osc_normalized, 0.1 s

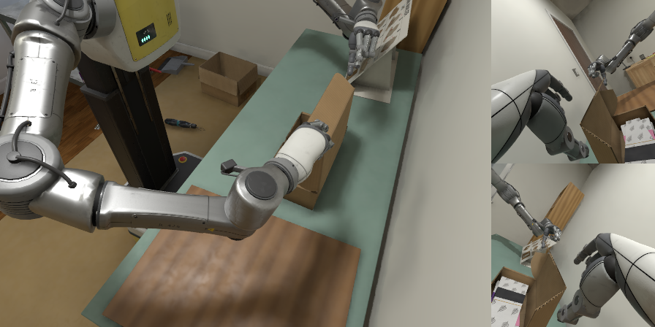R 660 -183 1063, 13 66 -74, 23 71 67, 58, tips 10 0 134, 16 102 135, 7 47 80, -11 44 71. L 666 173 1064, 11 -67 -73, -24 70 -68, 57, tips 11 -1 134, 16 -101 135, 7 -47 80, -11 -44 71. Base. Camera 726 -633 1525, -29 58 -76, 90 44 0

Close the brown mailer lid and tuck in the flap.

[0.002, 0.038, -0.045, 0.001, 0.012, -0.006, -0.01, 0.000, 0.000, 0.000, 0.000, 0.000, 0.000, 0.000, 0.000, 0.000, 0.000, 0.000, 0.000, 0.002, -0.043, -0.048, -0.005, 0.005, 0.000, -0.06, 0.000, -0.009, 0.000, 0.000, 0.006, 0.000, 0.000, 0.000, 0.000, 0.000, 0.000, 0.000, 0.000, 0.000, 0.000]
